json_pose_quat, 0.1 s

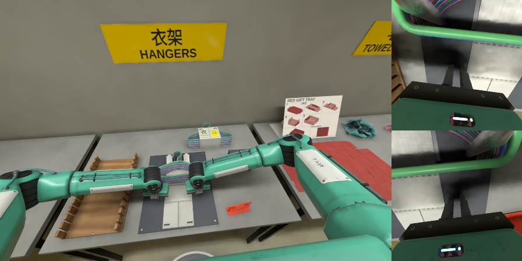R 443 -53 10, -1 -3 -100, 9 -100 3, 16. L 442 145 11, 0 4 -100, -9 -100 -4, 16. Base. Camera 138 -8 744, 73 -8 -68, -11 -99 0
{"right": {"position": [0.443, -0.053, 0.010], "rotation": [0.013, 0.999, 0.043, -0.004], "gripper": 0.016}, "left": {"position": [0.442, 0.145, 0.011], "rotation": [0.020, -0.999, 0.044, 0.001], "gripper": 0.016}, "base": [0.000, 0.000, 0.000]}

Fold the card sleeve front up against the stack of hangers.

{"right": {"position": [0.443, -0.054, 0.007], "rotation": [0.014, 0.999, 0.043, -0.004], "gripper": 0.017}, "left": {"position": [0.442, 0.145, 0.008], "rotation": [0.020, -0.999, 0.043, 0.001], "gripper": 0.017}}
